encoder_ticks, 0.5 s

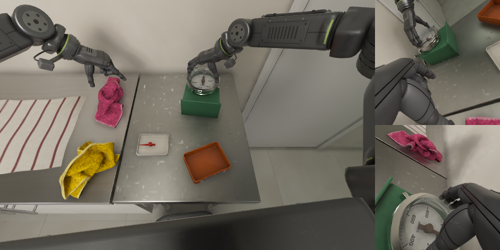R joints 104 36 -121 84 124 -35 -31, 594 -117 130, 1 1 -100, 50 87 1, 81, tips 13 -16 101, 18 93 102, 4 94 103, -10 91 102, -24 87 86. L joints 99 51 -102 85 125 -61 -55, 554 198 177, 0 0 -100, -19 98 0, 60, tips 13 10 103, 13 -89 104, 5 -36 63, -8 -34 56, -18 -33 50. Torso joints 761. Base. Head -6 57. Camera 125 -7 547, 54 -6 -84, -11 -99 0
3235,2463,673,3003,3462,1652,1691,81,13,-16,101,18,93,102,4,94,103,-10,91,102,-24,87,86,3169,2628,887,3015,3474,1358,1421,60,13,10,103,13,-89,104,5,-36,63,-8,-34,56,-18,-33,50,761,0,0,2048,1975,2698

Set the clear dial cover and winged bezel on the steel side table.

3284,2365,648,2982,3442,1672,1838,81,11,-12,102,17,86,105,4,90,104,-9,86,103,-24,87,87,3169,2628,888,3014,3475,1357,1420,60,13,10,103,13,-88,104,5,-36,63,-8,-34,56,-18,-33,50,761,0,0,2048,1976,2698
